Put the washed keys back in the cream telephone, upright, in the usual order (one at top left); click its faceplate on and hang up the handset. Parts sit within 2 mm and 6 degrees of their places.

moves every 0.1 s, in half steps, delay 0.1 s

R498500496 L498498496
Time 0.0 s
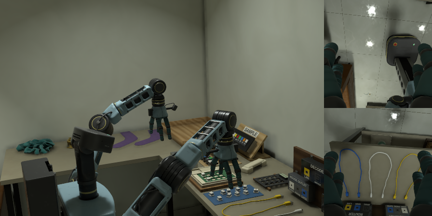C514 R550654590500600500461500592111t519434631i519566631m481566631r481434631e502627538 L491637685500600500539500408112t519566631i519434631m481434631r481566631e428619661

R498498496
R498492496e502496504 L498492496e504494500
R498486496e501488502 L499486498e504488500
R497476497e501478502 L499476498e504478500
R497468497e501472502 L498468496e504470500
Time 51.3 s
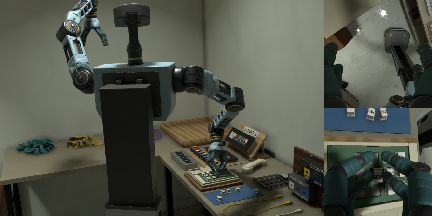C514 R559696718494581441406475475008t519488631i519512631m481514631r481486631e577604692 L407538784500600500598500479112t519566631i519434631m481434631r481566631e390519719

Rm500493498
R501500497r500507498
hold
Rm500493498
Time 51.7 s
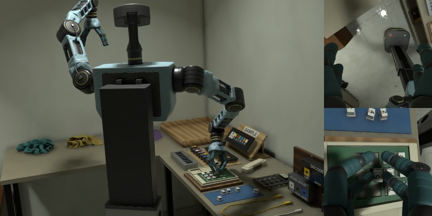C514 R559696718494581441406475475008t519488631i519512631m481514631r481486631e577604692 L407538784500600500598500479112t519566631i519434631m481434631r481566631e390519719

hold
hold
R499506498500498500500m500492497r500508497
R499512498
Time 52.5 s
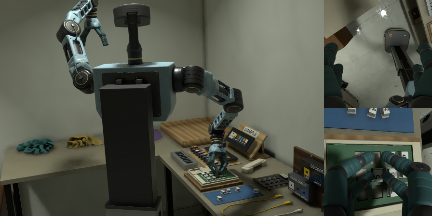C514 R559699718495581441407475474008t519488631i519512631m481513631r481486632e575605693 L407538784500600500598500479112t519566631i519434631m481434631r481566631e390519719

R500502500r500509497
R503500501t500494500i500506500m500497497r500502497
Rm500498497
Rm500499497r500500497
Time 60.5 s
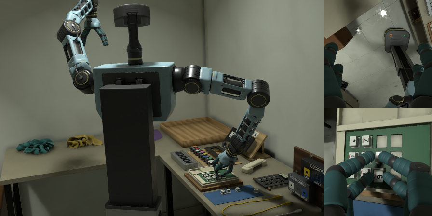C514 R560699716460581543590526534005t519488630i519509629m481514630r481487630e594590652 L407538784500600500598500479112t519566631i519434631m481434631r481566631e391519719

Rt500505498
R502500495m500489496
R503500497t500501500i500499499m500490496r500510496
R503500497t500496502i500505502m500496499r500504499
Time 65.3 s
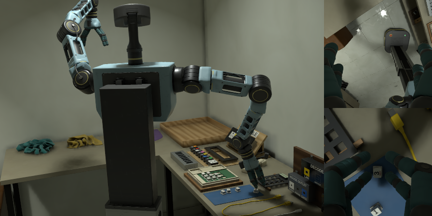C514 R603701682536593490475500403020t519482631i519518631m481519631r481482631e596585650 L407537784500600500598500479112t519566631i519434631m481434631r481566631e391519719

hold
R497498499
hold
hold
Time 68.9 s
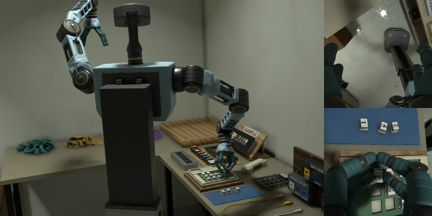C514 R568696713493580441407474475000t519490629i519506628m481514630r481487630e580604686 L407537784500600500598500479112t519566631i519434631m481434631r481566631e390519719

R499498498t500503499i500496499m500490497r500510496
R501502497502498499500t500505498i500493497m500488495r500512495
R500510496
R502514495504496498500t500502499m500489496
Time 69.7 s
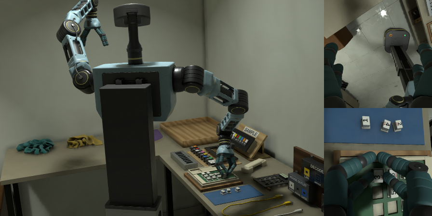C514 R569699712495581442407475474001t519489629i519507628m481514630r481487631e580605686 L407537784500600500598500479112t519566631i519434631m481434631r481566631e390519719

R501500502t500505498i500494497m500488495r500512495
R501500502t500504499i500495498m500490496r500510496
Rt500498501i500502501m500496498r500504498
Rt500492502i500511503m500502500r500497500
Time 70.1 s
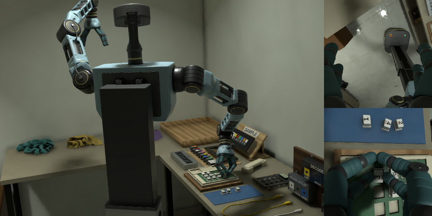C514 R569699713495581442407475474000t519491629i519506627m481514630r481487630e579606687 L407538784500600500598500479112t519566631i519434631m481434631r481566631e390519719

Rt500491503i500513504m500505501r500494501
R499498498t500493502r500494501
hold
hold
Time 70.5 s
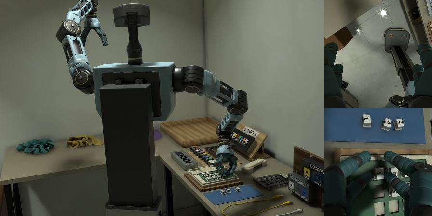C514 R569699713495581442407475474019t519482631i519518631m481518631r481483631e579605687 L407538784500600500598500479112t519566631i519434631m481434631r481566631e390519719

hold
R501486497
R501474491502502499500
R500466463510508493500
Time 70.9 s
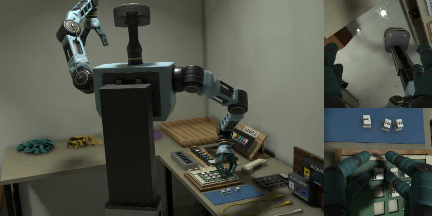C514 R569698713495581442407475474020t519481631i519518631m481519631r481481631e580605686 L407538784500600500598500479112t519566631i519434631m481434631r481566631e390519719

R497468427516516487500r500501500e562450421
R496478389524524479500r500501500e570440390
R493492366528530475500e562436380
R491512367528532475500
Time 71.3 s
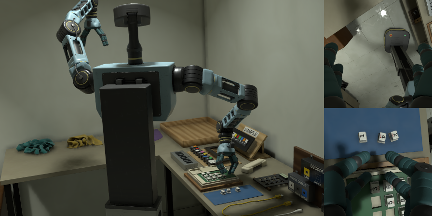C514 R569694699498588453402488482020t519481631i519518631m481519631r481482631e591596671 L407537784500600500598500479112t519566631i519434631m481434631r481566631e390519719

R489528383523528477500
R492536421515520485500
R496536454
R498526479503506497500
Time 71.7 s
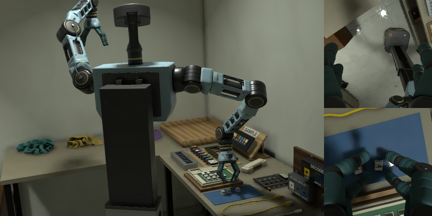C514 R568699684502593462400500494020t519481631i519518631m481519631r481482631e594592660 L407537784500600500598500479112t519566631i519434631m481434631r481566631e391519719

hold
hold
hold
R499500498
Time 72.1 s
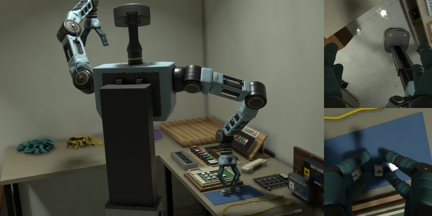C514 R568701683502593463400500495020t519481631i519518631m481519631r481482631e593593660 L407538784500600500598500479112t519566631i519434631m481434631r481566631e391519719

hold
R498506501
R497518499
R497530499
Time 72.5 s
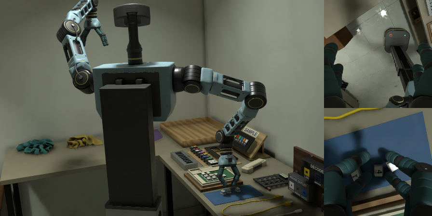C514 R568702683502593463400500495020t519481631i519518631m481519631r481482631e593593660 L407537784500600500598500479112t519566631i519434631m481434631r481566631e390519719

R497538499
R497532499t500506500i500495500m500495500r500505500
R497520499
Ri500495500m500495500r500505500
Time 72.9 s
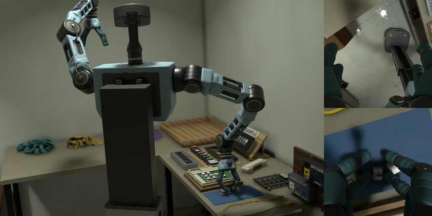C514 R568708684502593462400500495014t519485631i519516631m481516631r481485631e592597663 L407537784500600500598500479112t519566631i519434631m481434631r481566631e390519719

Rt500503499i500496499m500496499r500504499
Rt500505498i500492497m500492497r500509497
Rt500501500i500499500m500498500r500502500
R499490498t500499501m500498500r500502500
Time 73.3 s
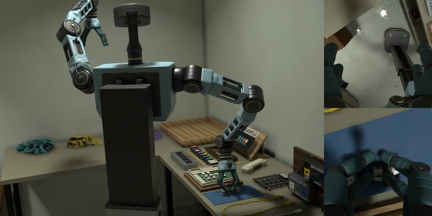C514 R567708684502593463400500495003t519490630i519510630m481514631r481486631e591597663 L407537784500600500598500479112t519566631i519434631m481434631r481566631e390519719

R499476498
R497454503500510500500m500497499
R491434515499530498500m500496499r500503499
R484430529496558495500
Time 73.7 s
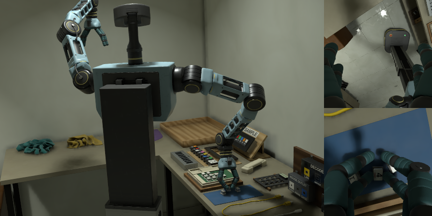C514 R567702684500593463400500500008t519488631i519512631m481514631r481486632e593594661 L407538784500600500598500479112t519566631i519434631m481434631r481566631e390519719

R477442542493584494500r500504498
R473458553489602494500m500496499
R472474562489612494500
R474484566488616497500m500495499r500504499
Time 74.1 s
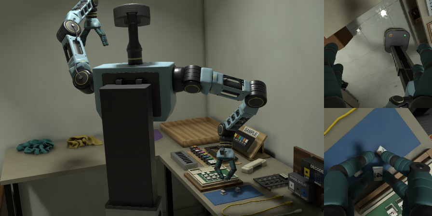C514 R563694692484591462413505549008t519488631i519512631m481514632r481486631e594592661 L407538784500600500598500479112t519566631i519434631m481434631r481566631e391519719

R476492567487618499500r500505499e496506517
R478496566487618501500
R481498567488618503500m500495498
R483498566489616505500r500506498
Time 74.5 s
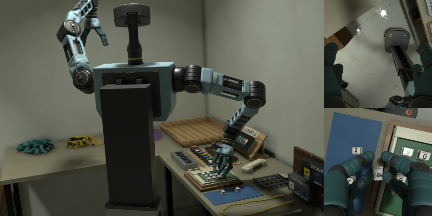C514 R559693704463589473462511592008t519488631i519512631m481514632r481486632e593593663 L407537784500600500598500479112t519566631i519434631m481434631r481566631e390519719

R484498565488616507500m500494498
R487498566491616508500
R491500565491618510500m500494498
R492500562494618511500r500507498
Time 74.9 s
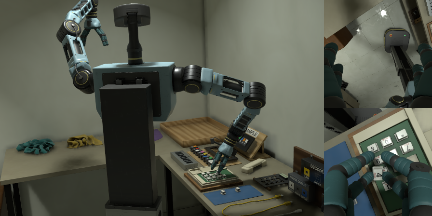C514 R556693715449586497524518595008t519488631i519512631m481514632r481486632e593594661 L407537784500600500598500479112t519566631i519434631m481434631r481566631e390519719

R493502560497618512500
R495506554498614512500r500507497
R495508550501606513500m500493497e501496493
R496512541502590510500r500507497
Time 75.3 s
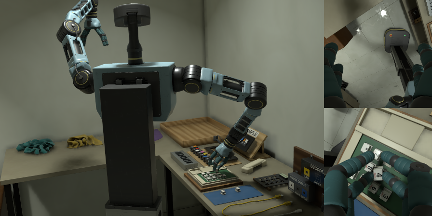C514 R555694726452583528575523561008t519488631i519512631m481514632r481486631e593593658 L407537784500600500598500479112t519566631i519434631m481434631r481566631e390519719

R495516528503568507500
R494516518504542505500r500508497
R497510508503522503500
R498504501m500492497
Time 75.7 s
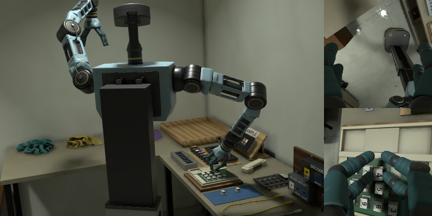C514 R555696730459581543590526536008t519488631i519512631m481514631r481487631e593594659 L407538784500600500598500479112t519566631i519434631m481434631r481566631e390519719

hold
hold
hold
R499506498499502498500r500509497
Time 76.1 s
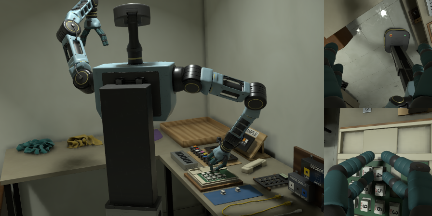C514 R555697730460580544590526535008t519488631i519512631m481514631r481487631e593594659 L407537784500600500598500479112t519566631i519434631m481434631r481566631e390519719

R500514500
R500516500497504499500m500491497
R501516497
R501510497
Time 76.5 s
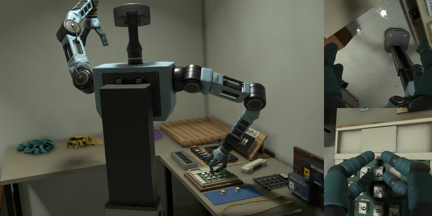C514 R555699730461581544591526533008t519488631i519512631m481513631r481487631e593595660 L407538784500600500598500479112t519566631i519434631m481434631r481566631e390519719

hold
R503500497
R503500497t500494500i500506500m500496497r500504497
R503500497m500498497r500503497
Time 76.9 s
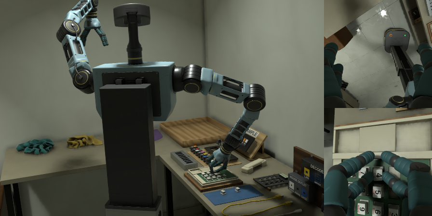C514 R556700730461581544591526533010t519487632i519513631m481513631r481486631e592596660 L407537784500600500598500479112t519566631i519434631m481434631r481566631e390519719

Rm500499497r500502497
Ri500503500m500500498r500501498
Rm500500499
Rm500501500r500500499
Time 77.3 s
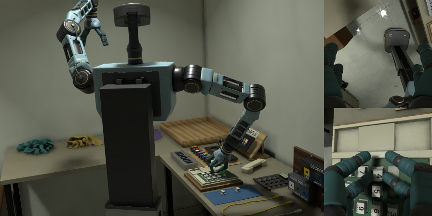C514 R556700730461581544591526533020t519482631i519518631m481515629r481486629e592596660 L407538784500600500598500479112t519566631i519434631m481434631r481566631e390519719

Rm500501500r500499500
Rm500502501r500498501
Rm500502501r500498501
Rm500503502r500497502
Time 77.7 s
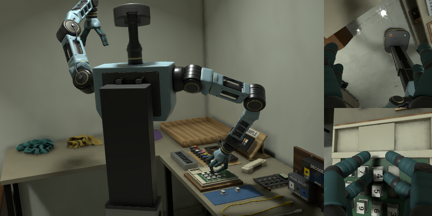C514 R556700730461581544591526533020t519482632i519518631m481516630r481484630e592596660 L407537784500600500598500479112t519566631i519434631m481434631r481566631e390519719

hold
hold
R500484496502494499500
R501470493501486497500
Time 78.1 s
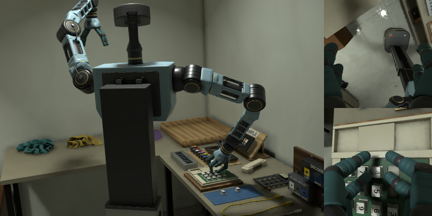C514 R556699730461581544591526533020t519482632i519518631m481519631r481482631e592595660 L407538784500600500598500479112t519566631i519434631m481434631r481566631e390519719

R505464481499458494500
R509470470499430492500
R512478458498402490500
R516486450500386489500
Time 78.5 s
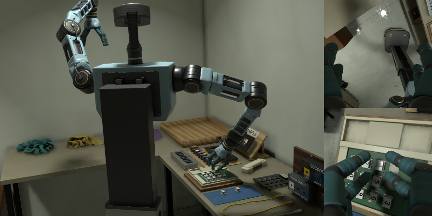C514 R557695727455583533581523554020t519482632i519519631m481519631r481482631e593593658 L407537784500600500598500479112t519566631i519434631m481434631r481566631e390519719

R518490445502378490500
R519494442504374490500
R522496439505374491500e495506535
R525498435507374491500
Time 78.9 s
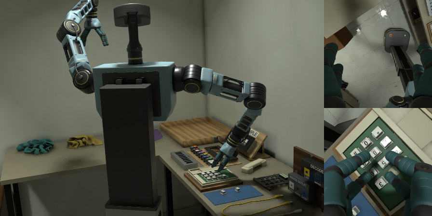C514 R560694717449586501530517594020t519482632i519519631m481519631r481482631e593594660 L408538784500600500598500479112t519566631i519434631m481434631r481566631e390519719

R527498436509374492500
R529498435510372493500
R533500434511372495500
R533500436510372498500
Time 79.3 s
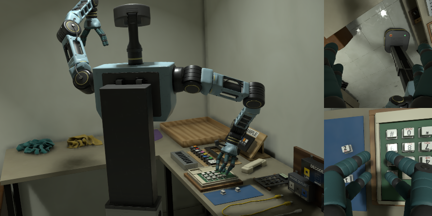C514 R565693705465589471455511588020t519482632i519519631m481519631r481482631e593594664 L407537784500600500598500479112t519566631i519434631m481434631r481566631e390519719

R537502434511374500500
R538502436510374502500
R541506439510374504500
R542510441509374505500e506484484
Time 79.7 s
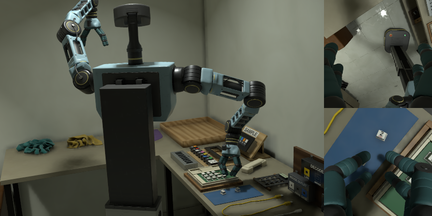C514 R572694695489591460408506538020t519482632i519519631m481519631r481482631e593592662 L407537784500600500598500479112t519566631i519434631m481434631r481566631e391519719

R543518447508380508500
R537524454504390509500
R528532464503416507500
R519536474502442504500
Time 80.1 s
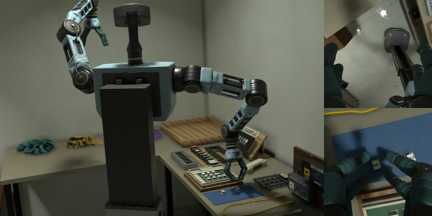C514 R579698687510593463403501477020t519482632i519519631m481519631r481482631e594591659 L407537784500600500598500479112t519566631i519434631m481434631r481566631e390519719

R510526487501468502500
hold
R501504497
hold
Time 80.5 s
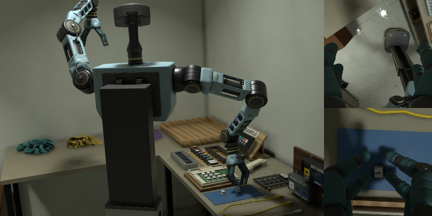C514 R580701686514593465407500463020t519482632i519519631m481519631r481482631e594592660 L407538784500600500598500479112t519566631i519434631m481434631r481566631e390519719

hold
hold
R497512499
R496524500
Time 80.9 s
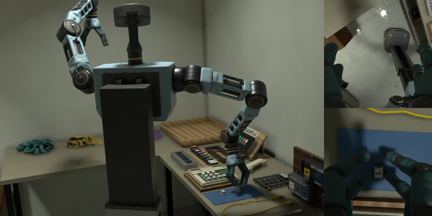C514 R580701685514593465407500463020t519482632i519519631m481519631r481482631e594592660 L407537784500600500598500479112t519566631i519434631m481434631r481566631e390519719

R496536500
R497536499t500506500i500495500m500494500r500506500
R497526497
Ri500495500
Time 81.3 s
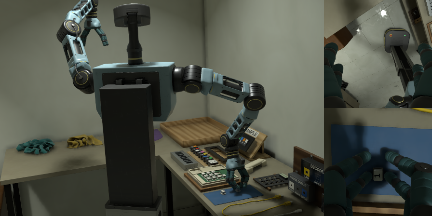C514 R580707686514593465407500464016t519484632i519517631m481517631r481484631e592595662 L407538784500600500598500479112t519566631i519434631m481434631r481566631e390519719

Rt500503498i500496498m500495498r500504498
Rt500500499i500498500m500498500r500502500
Rm500498499r500502499
R500498500t500499501m500498500r500503500
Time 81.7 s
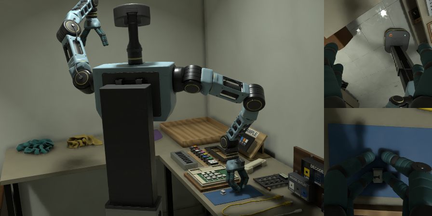C514 R580708685514593465407500464008t519488630i519513631m481514631r481485632e592596662 L407537784500600500598500479112t519566631i519434631m481434631r481566631e390519719

R500484500m500497499
R499466503r500504499
R492438517497502503500
R484420539492504506500m500496499
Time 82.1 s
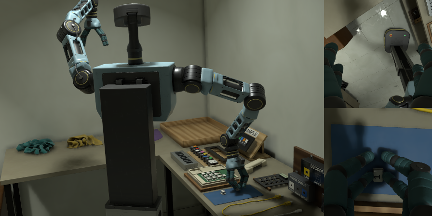C514 R580705686514593465407500464009t519487631i519512631m481514632r481486632e593595662 L407538784500600500598500479112t519566631i519434631m481434631r481566631e390519719

R468426577485506511500r500504499
R455448615478506514500
R447472640475508517500m500495499r500505498e454546622
R442488651473508518500
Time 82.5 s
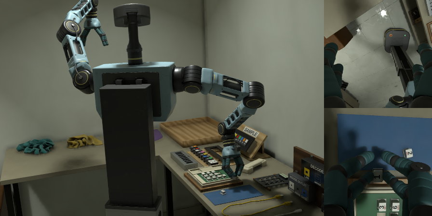C514 R574694701506589455406490467009t519487631i519512631m481514632r481486632e591596671 L407537784500600500598500479112t519566631i519434631m481434631r481566631e391519719

R445496645475508517500m500495498
R447504631477506516500r500505498
R456512597483506512500m500494498
R468520563491504508500m500494498r500506498
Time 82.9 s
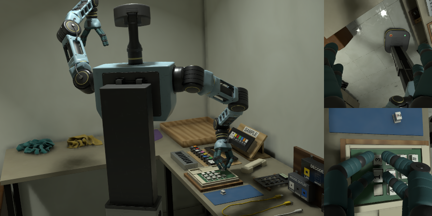C514 R566694724496582443406477474009t519487631i519512631m481514632r481486631e576605692 L407538784500600500598500479112t519566631i519434631m481434631r481566631e390519719

R483516531495502504500
hold
R501504502
Rm500493498
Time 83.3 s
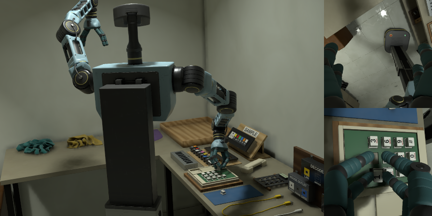C514 R563696728493581441407474476009t519487631i519512631m481514632r481486631e569607698 L407537784500600500598500479112t519566631i519434631m481434631r481566631e390519718

Rm500493497r500507498
hold
Rm500493497r500507497
hold
